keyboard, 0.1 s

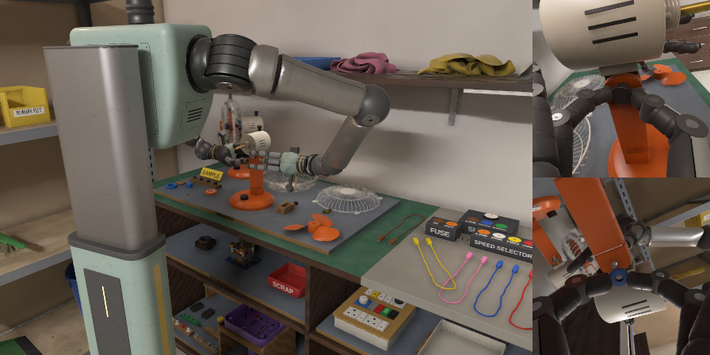R -7 411 1417, -79 11 61, -61 -33 -72, 12, tips 0 -18 129, 23 91 138, 0 12 131, -23 91 138. L -74 411 1484, 81 -2 -59, -56 26 -78, 15, tips 0 17 144, 23 -84 143, 0 -15 146, -23 -84 143. Base. Camera 1369, -1 31 95, 100 2 0

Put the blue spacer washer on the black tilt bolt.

R> a1 f1 w6 i2 j1 x12 L> x15
